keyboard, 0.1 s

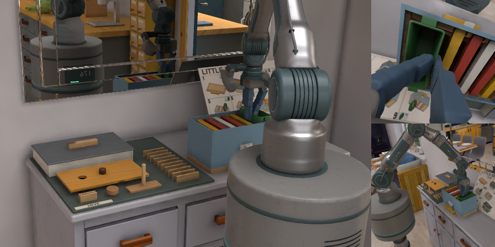R 237 599 1802, 0 100 -1, -86 0 -50, 2. Base. Camera 748, 1 33 94, 100 -3 0

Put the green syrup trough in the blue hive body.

> f4 x2
